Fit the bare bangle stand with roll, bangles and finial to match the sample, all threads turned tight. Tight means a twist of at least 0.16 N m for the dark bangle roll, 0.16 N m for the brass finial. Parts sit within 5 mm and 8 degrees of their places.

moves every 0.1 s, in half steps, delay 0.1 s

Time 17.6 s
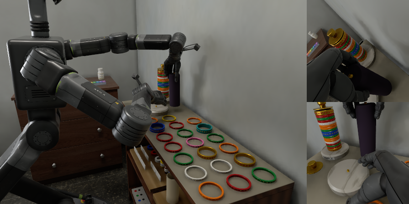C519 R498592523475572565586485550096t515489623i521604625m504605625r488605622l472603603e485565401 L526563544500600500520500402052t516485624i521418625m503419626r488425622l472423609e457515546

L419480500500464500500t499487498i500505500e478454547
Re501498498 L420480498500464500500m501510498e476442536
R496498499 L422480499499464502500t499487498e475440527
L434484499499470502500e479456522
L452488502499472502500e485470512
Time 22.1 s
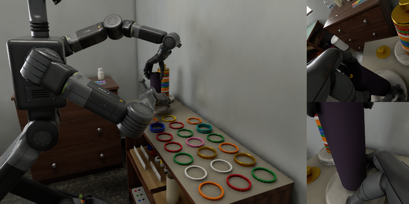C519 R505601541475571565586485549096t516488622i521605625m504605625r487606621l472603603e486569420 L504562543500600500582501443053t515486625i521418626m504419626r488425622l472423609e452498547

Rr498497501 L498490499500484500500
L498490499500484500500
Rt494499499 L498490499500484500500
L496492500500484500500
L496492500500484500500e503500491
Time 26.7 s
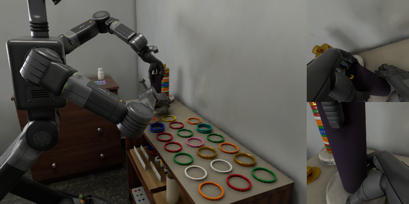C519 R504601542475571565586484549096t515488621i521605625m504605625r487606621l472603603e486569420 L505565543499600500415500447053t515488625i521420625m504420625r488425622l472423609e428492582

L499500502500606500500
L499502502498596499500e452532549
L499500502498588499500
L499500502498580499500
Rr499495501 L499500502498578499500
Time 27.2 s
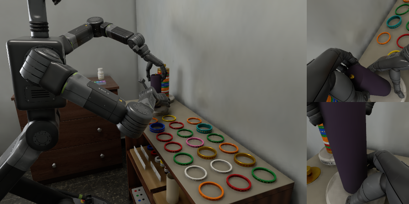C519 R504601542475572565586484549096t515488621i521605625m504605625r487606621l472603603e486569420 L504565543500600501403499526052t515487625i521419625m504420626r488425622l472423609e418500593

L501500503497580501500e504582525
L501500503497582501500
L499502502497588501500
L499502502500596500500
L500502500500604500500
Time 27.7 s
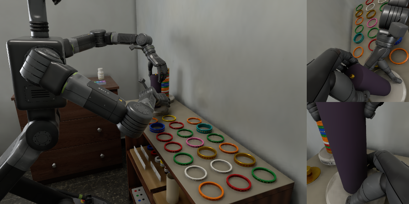C519 R504601542475572565586485549096t515488621i521605625m504605625r487605621l472603603e486569420 L504565543500600501446499584052t516486625i522419625m504419626r488425622l472423609e422516594

L500502500499612502500e578530444
L500502500499616502500
L500502500499622502500t497486498
L500502500499620502500e593500393
L499500497499600502500
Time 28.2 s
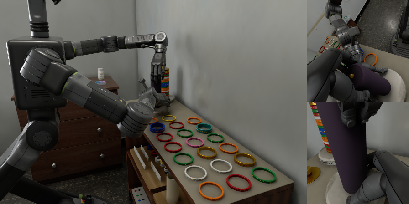C519 R504601542475572565586485549096t515488621i521605625m504605625r488605621l472603603e486569420 L504565544501600500540500591052t516486625i521418625m504419626r488425622l472423609e443521576

Rr499495502 L499500497501572503500
L498500499501554503500
L499502497501550503500e528478440
L499502497499548502500e525458439
L499500497500532500500t499484498i499506500m501511498
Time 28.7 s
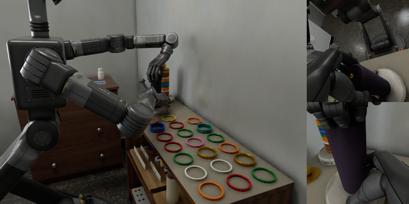C519 R505601541475572565586484549096t516488621i521605625m504605625r488605622l472603603e486569419 L504565544500600500581500559053t515486625i521418625m504419625r488425622l472423609e452516560

hold
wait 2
L498502499t499491499i500503500m500506499
Lt500499500i500501500m500501500
Rr498496501 Lt500501500i500499500m500499500r500499500l500499500
Lt500501500i500498500m500498500r500498500l500498500
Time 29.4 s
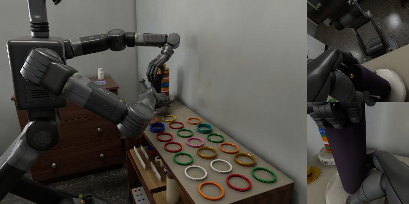C519 R505601541475572565586484549096t516488621i521605625m504605625r488605622l472603603e486569419 L504565544500600500584500554054t515488625i521418626m504418626r488425622l472423609e452514558

Lt500502500i500498500m500498500r500497500l500497500
Lt500502500i500497500m500497500r500497500l500497500
Lt500506500i500495500m500495500r500490500l500490500
Li500497500m500496500r500490500l501493500
Lt500503500
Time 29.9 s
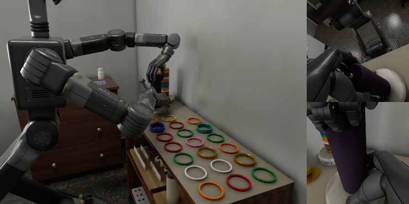C519 R505601541475571565586484549096t516488621i521605625m504605625r488605622l472603603e486569419 L504566544500600500584500554064t515492625i521413626m504413626r488416622l472413610e452514558

Ll500498499
Rr498496500 L498498499500480500500
L498498499502440501500l500499500e473492550
L498498499500404500500l500501501
L496498500500388500500l500500501
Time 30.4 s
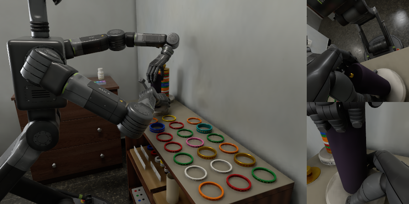C519 R504601542475571565585485550096t516488621i521605625m504605625r488605621l472603603e486569420 L505566544500600501568500573067t515494625i521413626m504412626r488412622l473410609e448513567

Rr498495502 L496498499498384499500l500499500
L497496497498386499500
Re500500500 L499494497499384497500e411470580
L499496497501384498500
L499496497499388497500e425444541
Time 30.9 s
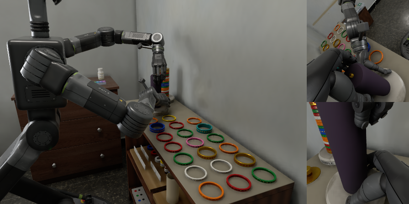C519 R504601542475572565585484550096t515488621i521605625m504605625r487605621l472603603e486569419 L504566544499600501477499597067t515494625i521413626m504412626r488412622l473410609e427507589

L499498497498396499500
L499498497498404499500e461412490
L500498496501422498500
L500496496501438498500
L499498497500448500500e505414440
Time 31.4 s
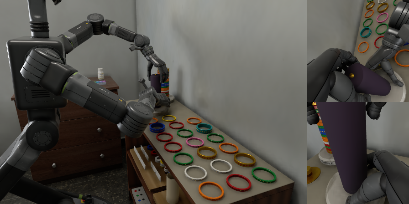C519 R504601542475572565585484550096t515488621i521605625m504605625r487605621l472603603e486569419 L504566543500600500414499552067t515494625i521413626m504412626r488412622l473410609e419488586

L498498499500450500500e508418431
Rt496499499 L498498499500450500500e509440441
L498498499500448500500e508466460
L500498500500446500500e512478468
L501496498500444500500e514486473
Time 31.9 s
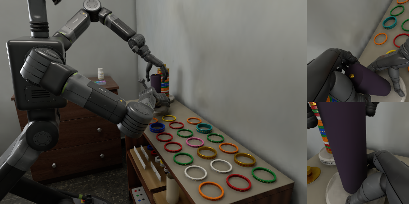C519 R504601542475572565585484550096t515488621i521605625m504605625r487605622l472603603e486569419 L504566544499600500401499511067t515494625i521413626m504412626r488412622l473410609e421474574

L501498498500440500500e518502485
Rr499495502 L501498498500420500500e529524498
L500498500500398500500e547546500
L501498498501386498500e562560493
L500498500502384501500e569550468
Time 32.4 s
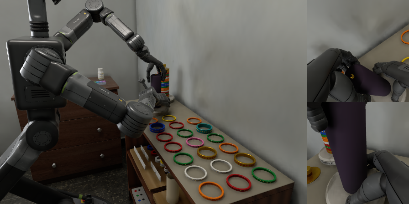C519 R504601541475572565586484549096t516488621i521605625m504605625r488605622l472603603e486569419 L505565544500600499416499446067t515494625i521413626m504412626r488412622l473410609e429481572

L498500499502384501500
L497498497500386500500e567544446
Rr498496501 L497500497500386500500e565564458
L496502500499384502500
Rr498495500 L496502500499384504500e550548444
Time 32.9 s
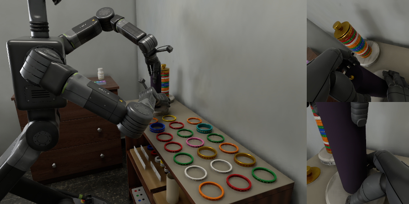C519 R505601541475572565586484549096t516488621i521605625m504605625r488605622l472603603e486569420 L505565544501600500498500400067t515494625i521413626m504412626r488412622l473410609e445493561

L496500499499384502500
L496498499500386500500e538542448
L496498499500396500500
L500498500500436500500
Rr498495502 L501498503500474500500
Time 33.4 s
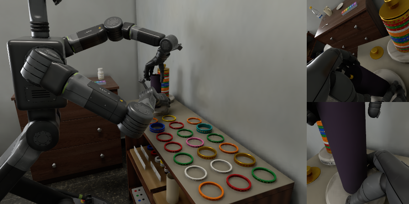C519 R504601542475571565585485550096t516488621i521605625m504605625r488605621l472603603e486569420 L505565544500600500580500440067t515494625i521413626m504412626r488412622l473410609e453503550

hold
hold
hold
L499498497t500498500i500503500m500503500r500503500l500503500
Lt500492500i500508500m500509500r500509500l500508500
Lt500498500i500501500m500501500r500505500l500505500
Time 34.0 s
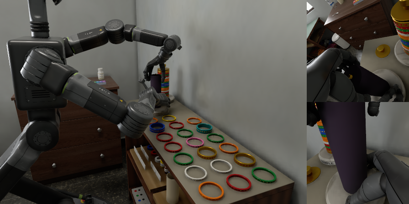C519 R504601541475571565585484550096t516488621i521605625m504605625r488605622l472603603e486569419 L505565544500600500582500443064t515493625i521415626m504414626r488414622l473413609e453503549

L500498500500508500500t501487499i499506500m500503499r500505500l500504500
L500498500500544500500t501476497i499512499m500506499
L501498498500584500500t502466492i499519497m500511498r500503500l500503500
L499496497500608500500t502469492r500502500e468448535
L498496499500614500500t502469492i500520497m501513498r500505500l500505500
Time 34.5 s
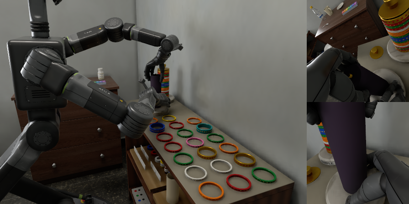C519 R504601541475571565585484550096t516488621i521605625m504605625r488605622l472603603e486569419 L505565543500600500556500417051t515484624i521418625m504417625r488421622l473419609e450497553

L496496499500614500500t502472493i500519497r500504500
L496498499498614499500t501475494i500517497m501511498e455480571
L498498499498614499500t501478495i500514498m500509498
L498496499498614499500t500481497i500512499m500508499
L498496499500614500500t500483497i499510499m500506499
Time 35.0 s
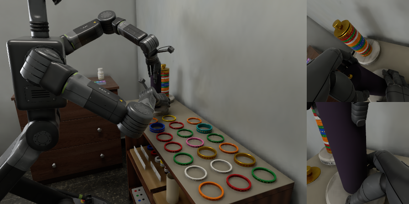C519 R504601541475571565585484550096t516488621i521605625m504605625r487606622l472603603e486569419 L505565543499600500462500407052t515486624i521420625m504419625r488425622l473424609e438491570

L496496499500614500500t500484498i499509499e431510583
L496498499498614499500t500485498i500508499
L496498500498612499500m501505499e431526573
L497498501498602499500t500483498
L497496501498592499500i499509499m501506499
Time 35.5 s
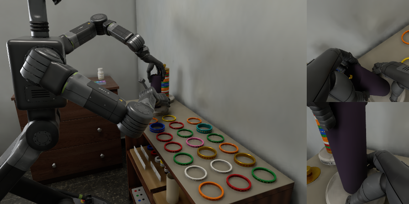C519 R504601542475572565585484549096t516488621i521605625m504605625r487605622l472603603e486569419 L504565542499600501402499479052t516486624i521420625m504418625r488425622l473424609e422496589

L499496502498584499500t500482497i499510499e469530533
L499498502498580499500t500481497m500507499
L500496500498578499500e493564525
L499496502497580501500
L501498503497582501500
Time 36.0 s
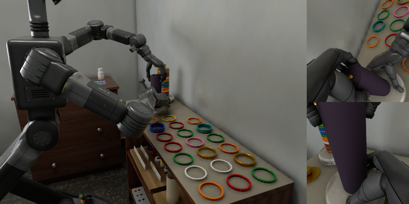C519 R504601542475572565585484549096t516488621i521605625m504605625r487605622l472603603e486569419 L504565543500600501413500549052t516486624i521420625m504418625r488425622l473424609e418508595

L501498503497586501500
L499498502497594501500
L501498503499606502500t497482497
L501498503499614502500
L502498501499616504500e594516419
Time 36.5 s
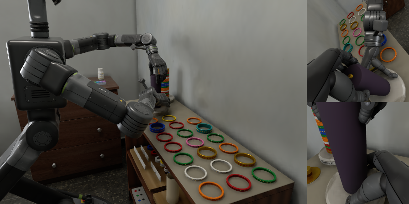C519 R504601542475572565585484549096t516488621i521605625m504605625r487605622l472603603e486569419 L504566543501600501476499597052t517486624i521419625m504418625r488425622l473424609e430520589

L502498501499616504500
L502498501499614502500
L501498498499594502500i499512499
L501496498501570503500e550490422
L501498498501552503500m501508499
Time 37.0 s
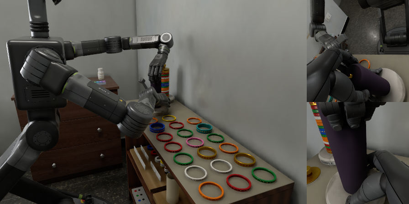C519 R504601542475572565585484550096t516488621i521605625m504605625r487605622l472603603e486569419 L504566544501600500561500579052t516485624i521419625m504418625r488425622l473424609e448521568

L499498497501548503500t498482497e530468441
Rr499495501 L499498497499544502500i500513499e523454443
L501496498500530500500
hold
hold
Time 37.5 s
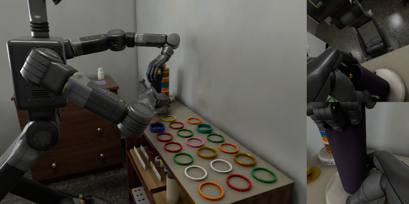C519 R505601542475571565585484550096t516488621i521605625m504605625r488605621l472603603e486569420 L504566544500600500584500554052t515485624i522419626m504417626r488425622l473424609e452514558

hold
Lt500491499i499506499m500504499
Lt501500500i500500501m500501500
Rr498495502 Lt500501500i500499500m500499500r500499500l500499500
Lt500501500i500499500m500499500r500498500l500498500
Lt500502500i500498500m500498500r500497500l500497500
Lt500503500i500498500m500497500r500496500l500496500
Lt500507500i500494500m500495500r500490500l500489500
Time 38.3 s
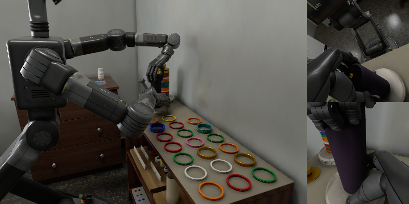C519 R505601541475572565585484549096t516488621i521605625m504605625r488605622l472603603e486569419 L504565544500600500584500554059t515488624i522415626m504414626r488422622l473420609e452514558

Li499496500m500497500r500490500l501493500
Rr498495501 Li499499500m500499500l501497500
Lt500501500m500501500l500498499
L496498499502476501500
L496500499502434501500e468490558
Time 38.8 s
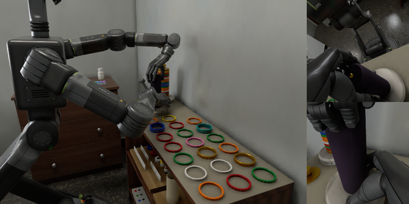C519 R505601541475571565585484549096t516488621i521605625m504605625r488605622l472603603e486569419 L504565544500600500582500558067t515494624i521413626m504412626r487412622l473411609e452514559

L496498500500400500500l500500501
Rr498495501 L496498500498386499500l500501501
L494496498498384499500l500500501
L497496497498384499500l500499500
Re501500498 L498496495499384497500e410470578
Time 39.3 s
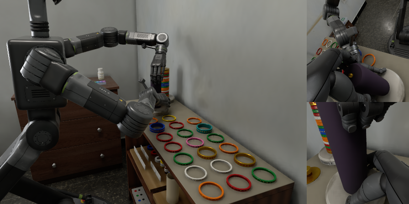C519 R504601542475572565585484549096t516488621i521605625m504605625r487605622l472603603e486569419 L504566544499600501504499600067t515494624i521413626m504412626r488412622l473411609e435510583

L500496496501384498500
L498496495499386497500e427436535
L500496496499396497500
L500498496499406497500
L500498496498424499500e486410463
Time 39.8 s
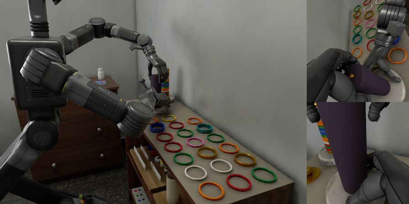C519 R504601542475572565585484549096t515487621i521605625m504605625r487605621l472603603e486569419 L504566543499600501423499564067t515494624i521413626m504412626r488412622l472410609e419495589

L500498496498442499500
L501496498500450500500
L499496497502452501500e509426435
L499496497502452501500e508450450
L499500497500450500500e509472465
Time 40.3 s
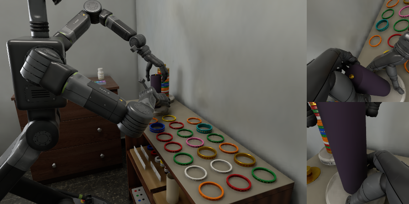C519 R504601542475572565585484550096t516487621i521605625m504605625r487605621l472603603e486569419 L504565543499600500403499524067t515494624i521413626m504412626r488412622l472410609e420476576

L500500500500446500500e512480468
L501496498501444498500e514486473
L501496496501440498500e518502485
L501498496500420500500e531524497
L503500499500400500500e548546498
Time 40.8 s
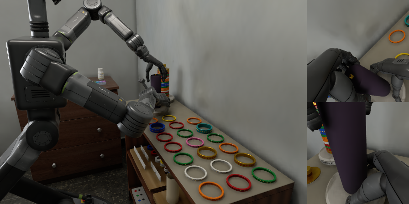C519 R504601542475572565585484550096t516488621i521605625m504605625r487605621l472603603e486569419 L504566543500600500404500472067t515494624i521413626m504412626r488412622l472410609e424475571

L504498501500386500500e562560493
L502498501500384500500e569552470
L500498500500384500500
L499500497502386501500e569556453
Rr499495502 L498500499499386502500
